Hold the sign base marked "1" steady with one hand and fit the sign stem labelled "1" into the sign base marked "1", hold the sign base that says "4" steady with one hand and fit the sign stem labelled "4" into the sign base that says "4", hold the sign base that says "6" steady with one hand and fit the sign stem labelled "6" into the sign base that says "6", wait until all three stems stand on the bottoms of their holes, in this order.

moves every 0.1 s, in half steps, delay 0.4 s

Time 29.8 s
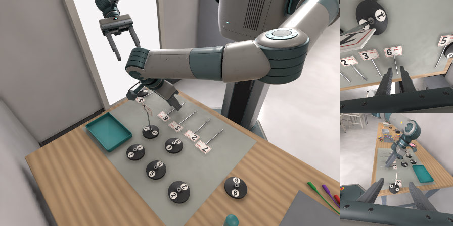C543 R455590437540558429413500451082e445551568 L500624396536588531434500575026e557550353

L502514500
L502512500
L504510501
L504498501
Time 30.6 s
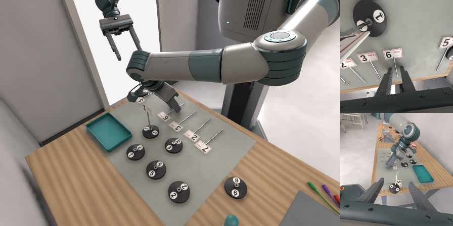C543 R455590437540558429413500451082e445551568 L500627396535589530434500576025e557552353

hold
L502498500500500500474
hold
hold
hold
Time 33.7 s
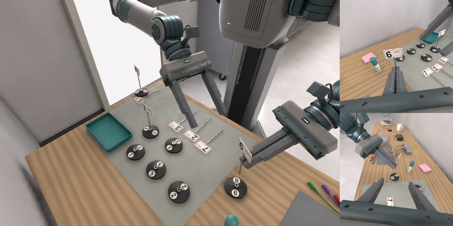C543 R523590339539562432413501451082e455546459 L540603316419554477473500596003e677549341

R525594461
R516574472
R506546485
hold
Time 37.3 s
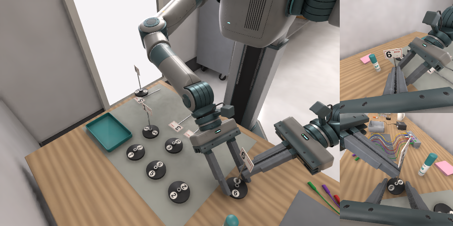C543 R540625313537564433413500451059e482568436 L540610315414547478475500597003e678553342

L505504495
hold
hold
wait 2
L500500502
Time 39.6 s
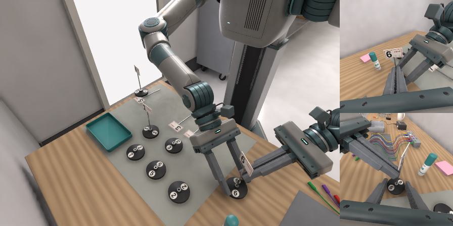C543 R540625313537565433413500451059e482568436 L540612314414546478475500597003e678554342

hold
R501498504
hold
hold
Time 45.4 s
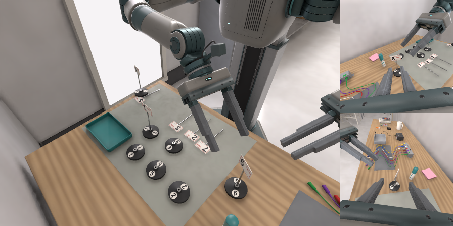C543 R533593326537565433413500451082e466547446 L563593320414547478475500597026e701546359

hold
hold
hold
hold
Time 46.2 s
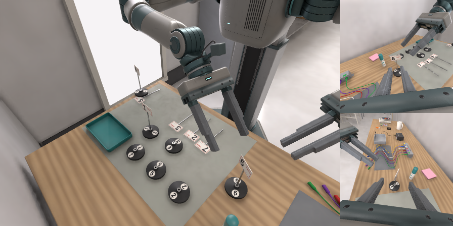C543 R532593326537565433413500451082e466547446 L563593320414547478475500597026e701546359

done
